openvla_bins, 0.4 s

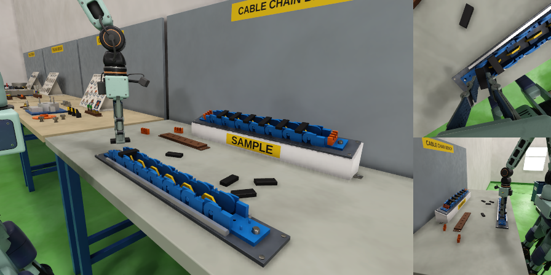R -272 -6 730, -3 96 27, 40 26 -88, 22. Base. Camera 282, 2 -96 -26

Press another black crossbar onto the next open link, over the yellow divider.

181 145 79 129 72 113 0 128 128 128
